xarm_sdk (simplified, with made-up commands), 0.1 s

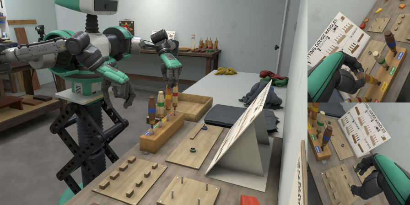R 437 -384 255, 0 0 -100, 82 57 0, 34, tips 15 22 125, 24 71 126, 6 71 126, -10 41 66, -21 39 59. L 449 -12 232, -2 -1 -100, -87 50 1, 13, tips 16 -32 124, 24 -61 125, 6 -61 124, -10 -43 56, -22 -42 50. Base. Camera 901 -1038 524, -43 84 -32, 89 45 0
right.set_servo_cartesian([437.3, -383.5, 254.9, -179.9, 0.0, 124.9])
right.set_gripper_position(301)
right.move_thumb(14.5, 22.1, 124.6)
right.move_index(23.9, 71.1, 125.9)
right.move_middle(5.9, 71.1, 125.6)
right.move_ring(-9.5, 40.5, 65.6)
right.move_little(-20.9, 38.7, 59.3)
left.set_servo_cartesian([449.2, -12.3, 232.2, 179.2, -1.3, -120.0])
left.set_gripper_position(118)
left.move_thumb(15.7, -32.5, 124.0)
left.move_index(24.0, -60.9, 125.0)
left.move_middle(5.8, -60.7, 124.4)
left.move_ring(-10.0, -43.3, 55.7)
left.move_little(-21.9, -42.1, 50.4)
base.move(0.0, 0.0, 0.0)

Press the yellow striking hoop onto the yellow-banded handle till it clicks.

right.set_servo_cartesian([437.4, -383.5, 254.6, -179.9, 0.0, 124.9])
right.set_gripper_position(300)
right.move_thumb(14.7, 22.0, 124.6)
right.move_index(23.8, 71.1, 125.9)
right.move_middle(5.8, 71.1, 125.5)
right.move_ring(-9.5, 40.7, 65.7)
right.move_little(-20.6, 38.7, 59.3)
left.set_servo_cartesian([448.6, -11.7, 221.9, 179.2, -1.2, -120.0])
left.set_gripper_position(112)
left.move_thumb(15.7, -31.5, 124.0)
left.move_index(24.0, -61.9, 125.0)
left.move_middle(4.8, -61.7, 124.4)
left.move_ring(-10.1, -43.5, 55.6)
left.move_little(-21.6, -42.1, 50.4)
